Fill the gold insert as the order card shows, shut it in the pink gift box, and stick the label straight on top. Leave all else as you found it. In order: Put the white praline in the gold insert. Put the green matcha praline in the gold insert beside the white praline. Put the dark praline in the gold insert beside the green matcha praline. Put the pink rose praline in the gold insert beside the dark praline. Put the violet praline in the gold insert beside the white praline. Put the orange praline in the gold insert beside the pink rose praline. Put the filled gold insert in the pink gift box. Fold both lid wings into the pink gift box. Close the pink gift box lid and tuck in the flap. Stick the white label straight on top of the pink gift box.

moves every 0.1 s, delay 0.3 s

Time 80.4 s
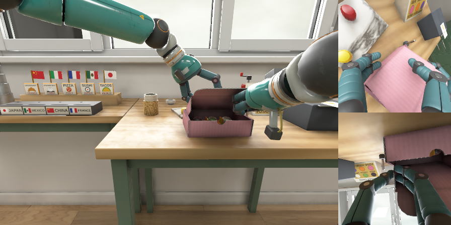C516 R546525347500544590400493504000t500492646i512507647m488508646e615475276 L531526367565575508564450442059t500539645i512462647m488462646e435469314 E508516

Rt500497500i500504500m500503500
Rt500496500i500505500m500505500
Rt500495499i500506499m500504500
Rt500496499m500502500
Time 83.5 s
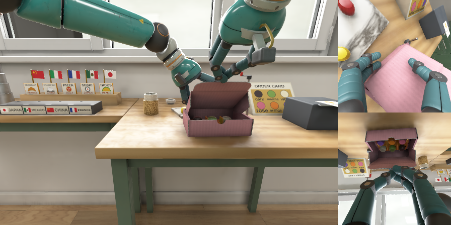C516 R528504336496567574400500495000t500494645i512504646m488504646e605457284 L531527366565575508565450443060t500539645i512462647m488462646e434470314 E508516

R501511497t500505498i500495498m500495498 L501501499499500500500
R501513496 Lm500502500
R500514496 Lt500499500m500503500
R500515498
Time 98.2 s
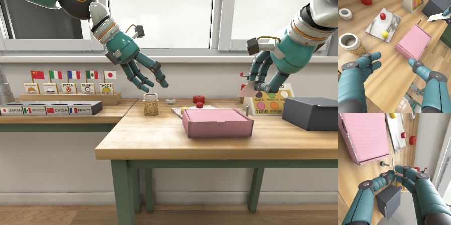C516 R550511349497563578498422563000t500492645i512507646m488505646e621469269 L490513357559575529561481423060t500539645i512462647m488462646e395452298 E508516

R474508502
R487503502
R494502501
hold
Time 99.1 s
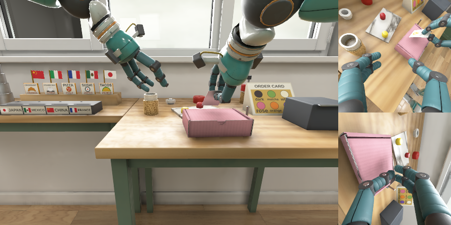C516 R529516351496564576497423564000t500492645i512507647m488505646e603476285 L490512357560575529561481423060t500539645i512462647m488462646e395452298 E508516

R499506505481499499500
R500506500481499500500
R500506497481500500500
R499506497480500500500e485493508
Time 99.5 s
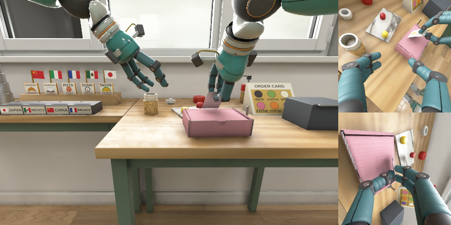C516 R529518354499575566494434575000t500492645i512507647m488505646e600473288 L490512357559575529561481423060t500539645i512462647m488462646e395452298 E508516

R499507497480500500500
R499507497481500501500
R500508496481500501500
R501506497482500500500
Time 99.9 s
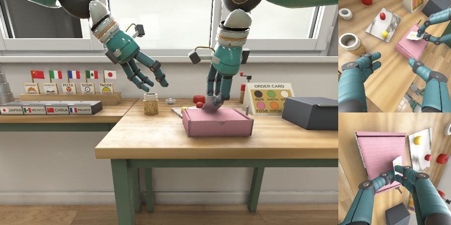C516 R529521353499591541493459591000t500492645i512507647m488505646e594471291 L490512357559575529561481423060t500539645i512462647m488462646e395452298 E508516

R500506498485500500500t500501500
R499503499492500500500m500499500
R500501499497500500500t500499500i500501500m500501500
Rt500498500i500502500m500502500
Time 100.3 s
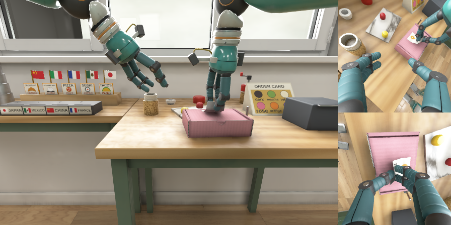C516 R529525351499599514493486599000t500492645i512507647m488505646e586471294 L490513357559575529561481423060t500539645i512462647m488462646e395452298 E508516

Rt500496500i500504500m500504500
Rt500495500i500505500m500505500
Rt500494500i500505500m500507500
Rt500494500
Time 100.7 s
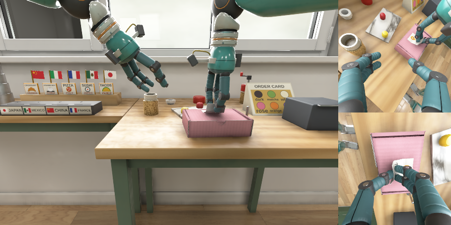C516 R529525351499600507493493599000t500491645i512508647m488506646e584471295 L490513357560575529561481423060t500539645i512462647m488462646e395452298 E508516

hold
Rt500497500
R500500501499500500500m500501500
R500502501494501500500
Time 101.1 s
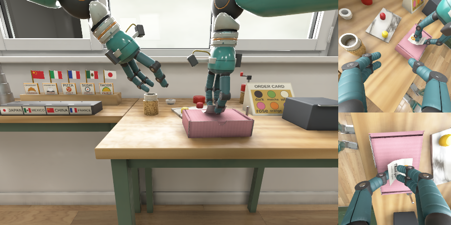C516 R529525351499600507493493599011t500485645i512513647m488512646e584471295 L490513357560575529561481423060t500539645i512462647m488462646e395452298 E508516

R500503500489502500500t500498500i500502500m500503500
R499504500488503500500
R499504499489502500500t500496500i500504500m500505500
R500502498493501500500t500496500i500504500
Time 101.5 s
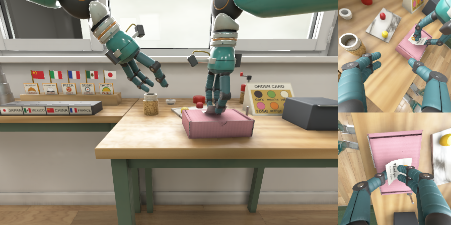C516 R529526351500600503493497600015t500482645i512514647m488514646e582472296 L490513357559575529561481423060t500539645i512462647m488462646e395452298 E508516

R500501497t500494500i500506500m500506501
R500501497t500495500m500507501
R500501497t500493500i500505500m500509501
R501500497m500508501
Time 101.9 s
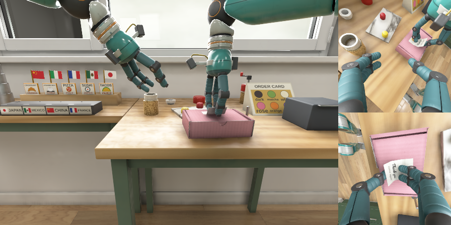C516 R529527351500599488496512599021t500479645i512517646m488516646e574472297 L490513357559575529561481423060t500539645i512462647m488462646e395452298 E508516

R500500497t500493500i500505500m500508501
R500500497t500496500m500507501
R500500497t500497500i500506500m500509500
R500500497t500501500i500504500m500509500
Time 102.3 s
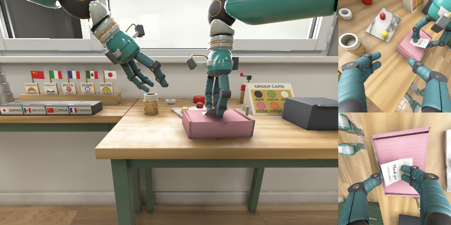C516 R529527349500599488496512599033t500472645i512522646m488523646e576472297 L490513357560575529561481423060t500539645i512462647m488462646e395452298 E508516

R500500497
hold
Rt500502500i500499500m500500501
Rm500497500
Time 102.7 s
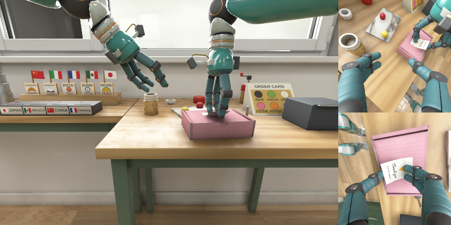C516 R529527348500599488496512599043t500468645i512528647m488530646e577473297 L490513357560575529561481423060t500539645i512462647m488462646e395452298 E508516

hold
Rm500497500
R500500499t500499500m500499500
R500500498t500497500i500503500m500502500
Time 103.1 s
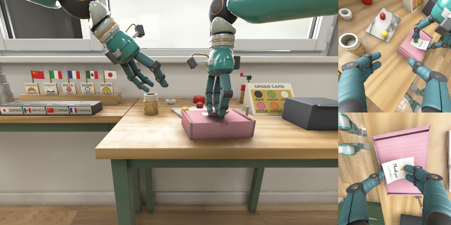C516 R529527348500599488496512599042t500470645i512528647m488532646e577473297 L490513357560575529561481423060t500539645i512462647m488462646e395452298 E508516

R500500498t500495500i500505500m500503500
R500500498i500505500m500503500
R500500498t500495500i500506500m500505500
R500500498t500497500i500505500
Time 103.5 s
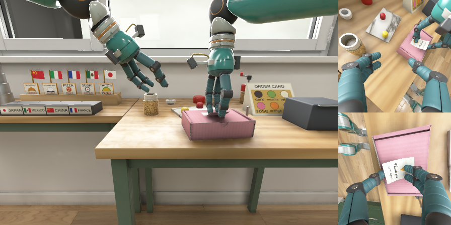C516 R529527347500599488496512599042t500470645i512528647m488530646e578473297 L490513357560575529561481423060t500539645i512462647m488462646e395452298 E508516

Ri500505500m500502500
R500500499
hold
hold
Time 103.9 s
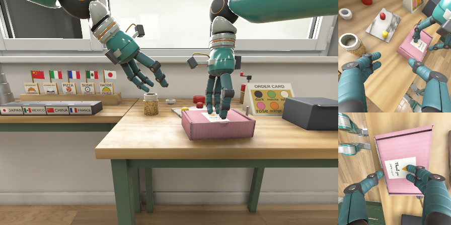C516 R529527346500599488496512599052t500465645i512534646m488534646e579473296 L490513357560575529561481423060t500539645i512462647m488462646e395452298 E508516

R500497494500499500500t500504500i500497500m500496500
R500495487501497500500t500505500i500496500e512496497
R501497480503496500500i500495500m500496500e520496494
R501501477504495500500t500503500i500495500m500497500
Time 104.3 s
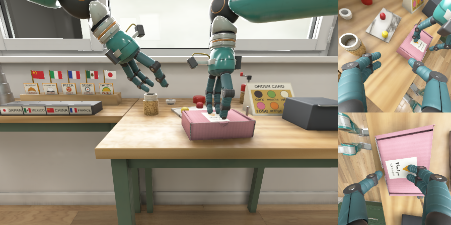C516 R529526346500599488496512599054t500464645i512536646m488534646e579473296 L490513357560575529561481423060t500539645i512462647m488462646e395452298 E508516

R501506481t500502500i500499500m500499500
R500508490501498500500t500502500i500499500m500499500
R500505497i500499500
R500501500t500502500i500498500m500499500
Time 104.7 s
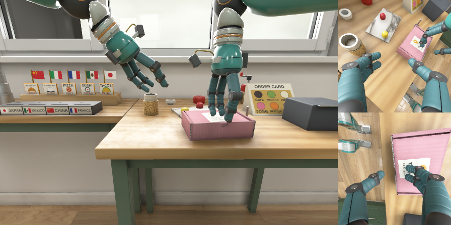C516 R529526337501600493490507599044t500469645i512531646m488530646e586472294 L490513357560575529561481423060t500539645i512462647m488462646e395452298 E508516

R500497505501500500500m500499500
R499494512503500500500i500498500m500498500
R498495520505500500500t500501500i500498500
R498499526507500501500t500502500m500498500
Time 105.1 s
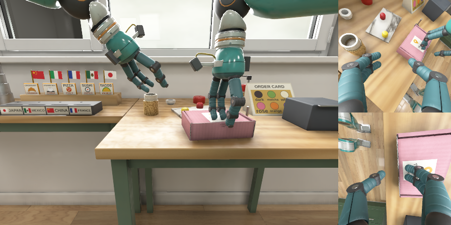C516 R530528336500600493489507599041t500471645i512530646m488530646e588473293 L490513357560575529561481423060t500539645i512462647m488462646e395452298 E508516

R498502527508500501500t500505500i500496500m500496500
R498503524507500501500i500496500
R499506514504500500500i500496500m500496500
R499508505502500500500t500501500i500500501m500501500
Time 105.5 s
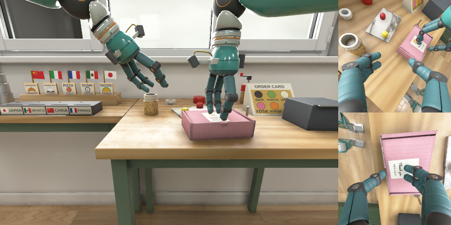C516 R529526345499600501489498599038t500473645i512528646m488528646e586472294 L490513357559575529561481423060t500539645i512462647m488462646e395452298 E508516

R499506501t500502500i500499500m500499500
hold
Rt500502500
hold
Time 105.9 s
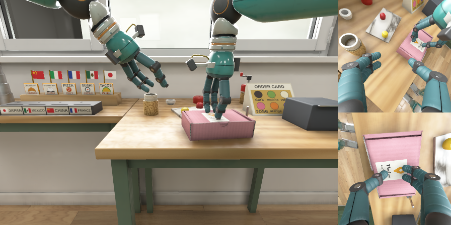C516 R528528351499600507489493599031t500477645i512525647m488525646e583473295 L490513357560575529561481423060t500539645i512462647m488462646e395452298 E508516

R500502500
R500494500t500498500i500502500m500502500
R502483497501500500500t500492500i500507500m500507500
R508471487504500500500t500487500i500510500m500510500e521483493
R516466476506500501500t500489500i500509500m500509500e534480487
R521465469507500501500
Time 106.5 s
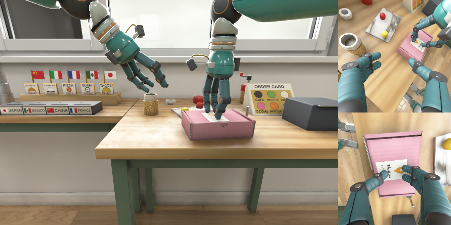C516 R528527350499600506489494599030t500477645i512524646m488524646e583473295 L490513357560575528561481423060t500539645i512462647m488462646e395452298 E508516

R521465467507500501500
R517474474505500500500
R511483483503500500500
R505491491
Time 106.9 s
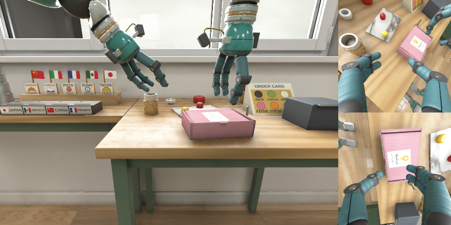C516 R534514342498599515489485598052t500465645i512534646m488534646e596465290 L490512357560575529561481423060t500539645i512462647m488462646e395452298 E508516

R502496496
R501499499500500500500
hold
hold
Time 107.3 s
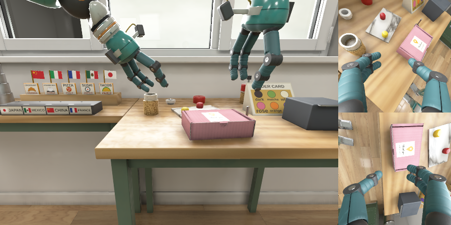C516 R539505334498598521489479597053t500464645i512535646m488535646e605462284 L490513357560575528561481423060t500539645i512462647m488462646e395452298 E508516

hold
hold
hold
hold
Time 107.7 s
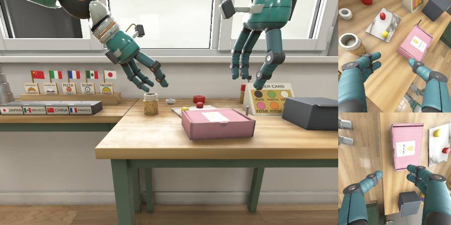C516 R540505333498598521489479597053t500464645i512535646m488535646e605461284 L490513357560575529561481423060t500539645i512462647m488462646e395452298 E508516

hold
hold
hold
hold
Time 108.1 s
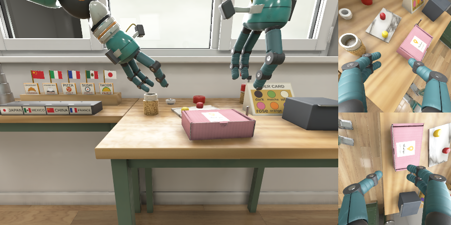C516 R540505333498598521489479597053t500464645i512535646m488535646e605461284 L490513357560575529561481423060t500539645i512462647m488462646e395452298 E508516

hold
hold
hold
hold
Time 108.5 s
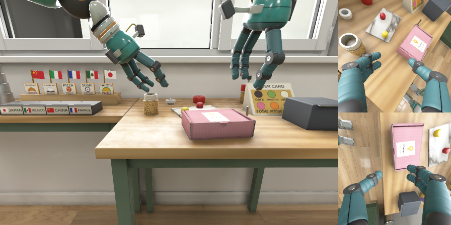C516 R540505333498598521489479597053t500464645i512535646m488535646e605461284 L490513357560575529561481423060t500539645i512462647m488462646e395452298 E508516

done
